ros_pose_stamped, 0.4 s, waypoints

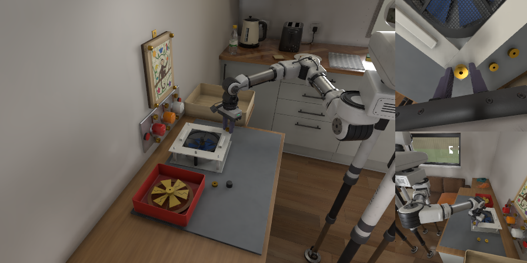R 708 -105 99, 0 -1 -100, 86 -51 0, 30. Base. Camera 487 915 798, 29 -77 -57, -94 -34 0
pose: {position: {x: 0.7080, y: -0.1052, z: 0.0989}, orientation: {x: 0.870, y: 0.493, z: -0.002, w: 0.004}}
gripper: {position: 0.0302}
base: {forward: 0.0000, left: 0.0000, turn_left: 0.000}

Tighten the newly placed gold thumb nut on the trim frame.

pose: {position: {x: 0.7084, y: -0.1039, z: 0.0979}, orientation: {x: 0.703, y: 0.712, z: -0.001, w: 0.005}}
base: {forward: -0.0001, left: -0.0001, turn_left: 0.000}
